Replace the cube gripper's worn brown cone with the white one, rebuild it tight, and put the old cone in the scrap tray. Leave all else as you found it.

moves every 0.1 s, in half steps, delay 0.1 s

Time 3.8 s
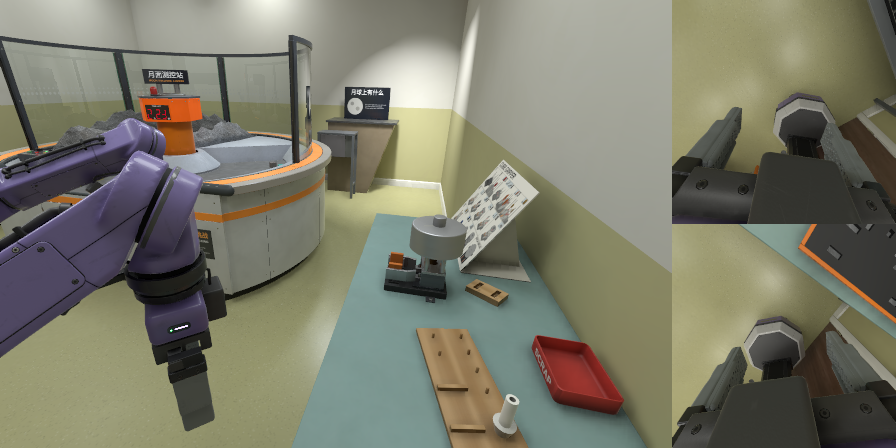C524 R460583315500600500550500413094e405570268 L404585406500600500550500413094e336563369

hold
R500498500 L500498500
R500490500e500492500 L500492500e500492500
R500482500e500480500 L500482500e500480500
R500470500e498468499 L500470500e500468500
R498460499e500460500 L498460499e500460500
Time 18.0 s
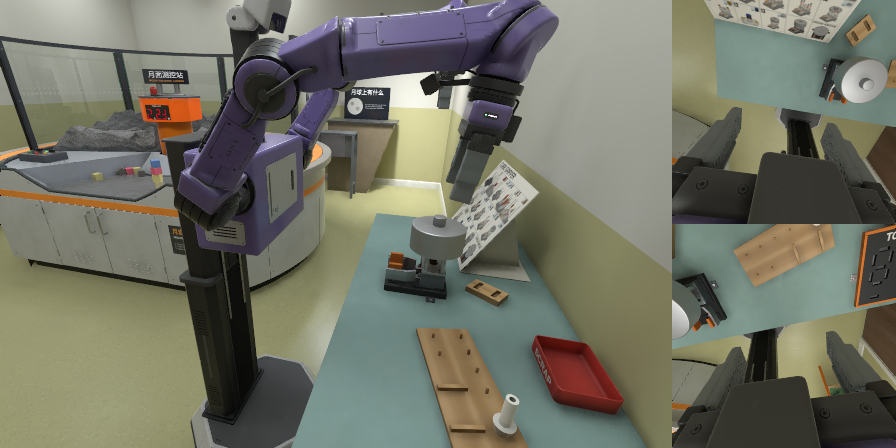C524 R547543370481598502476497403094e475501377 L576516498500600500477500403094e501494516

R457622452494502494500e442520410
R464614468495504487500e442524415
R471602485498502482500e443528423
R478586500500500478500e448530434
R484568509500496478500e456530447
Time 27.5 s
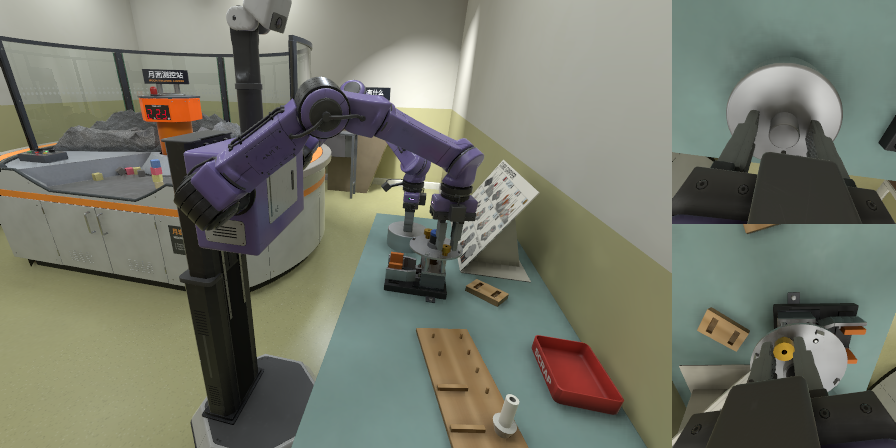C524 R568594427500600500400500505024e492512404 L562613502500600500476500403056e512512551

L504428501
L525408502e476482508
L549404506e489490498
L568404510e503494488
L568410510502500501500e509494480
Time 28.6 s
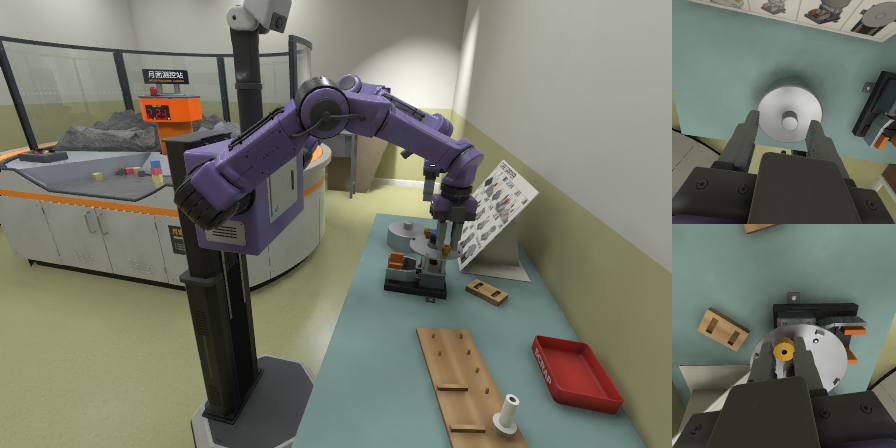C524 R568594427500600500400500505024e492512404 L575587504500600500476500403056e509508550

R498500499500404500500 L500500500
R498500499500370500500
R500500500500362500500e512520453
R500500500500360500500
R500500500500362500500
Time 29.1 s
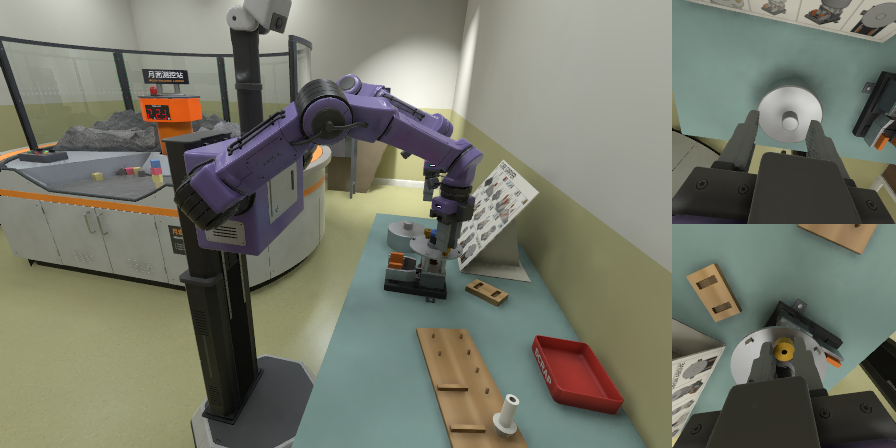C524 R568594427500600500419500441024e494514397 L575587504500600500476500403056e509508550

R500500500502362501500e513528456
R500500500499362502500
R500500500500362500500
R500500500500362500500e512534465
R500500500500362500500
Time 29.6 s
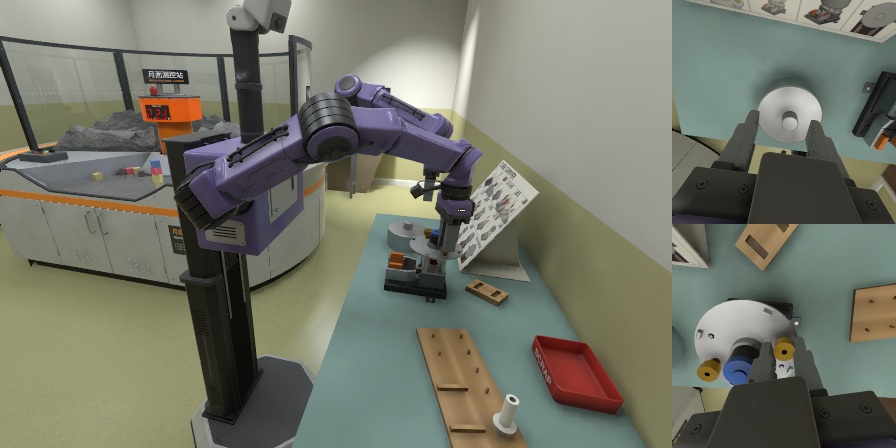C524 R568594427500600500516500401024e496520388 L575587504500600500476500403056e509508550

R500500500500362500500
R500500500500362500500e512538472
R500500500500362500500
R500500500500362500500
R499500502500362500500e510540478
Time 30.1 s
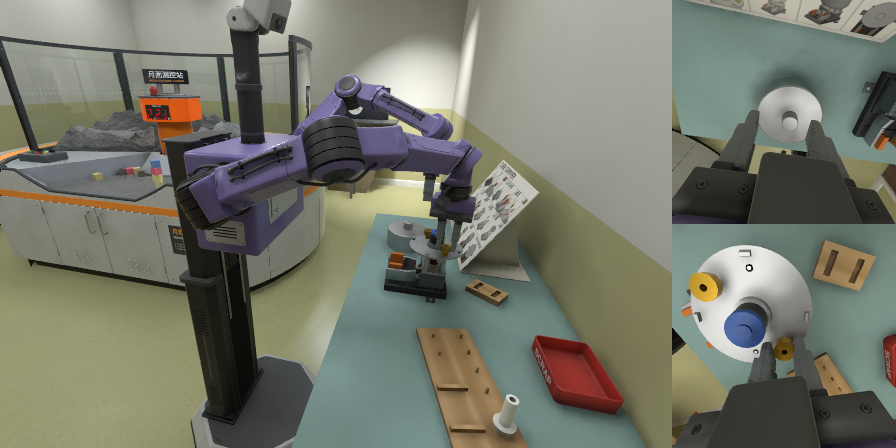C524 R568594427500600500595500468024e499528381 L575587504500600500476500403056e509508550

R499500502500362500500
R499500502500362500500
R500500500500362500500e509540487
R500500500499362502500
R498500499499362502500e508544491
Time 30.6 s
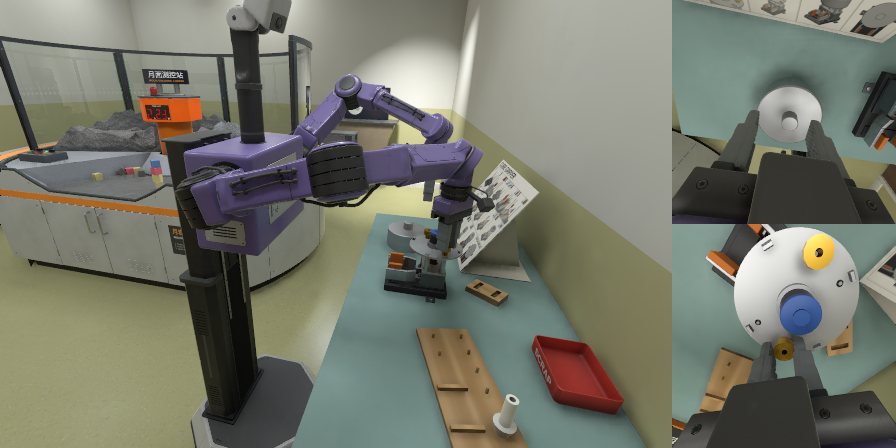C524 R568594427500600500572500569024e501536377 L575587504500600500476500403056e509508550

R498500499500362500500
R498500499500362500500
R498500499500370500500e508538498
R498500499500410500500
R498500499500456500500
